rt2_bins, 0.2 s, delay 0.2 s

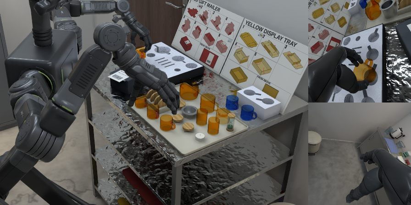R 427 -356 416, 0 0 -100, 100 0 0, 96, tips 15 -12 123, 21 106 124, 4 106 125, -13 107 122, -28 104 102. L 241 626 111, 0 0 -100, -96 29 -1, 45, tips 15 -16 124, 24 -76 125, 7 -76 125, -10 -43 56, -22 -42 51. Base. Camera 550 -1325 1036, -10 84 -53, 99 12 0

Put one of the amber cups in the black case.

0 128 128 128 128 128 128 0 128 128 128 128 128 128 128 128 128 128 128 128 128 128 128 128 128 128 128 128 128 175 128 128 128 128 128 128 128 128 128 128 128 128 128 128 128 128 128 128
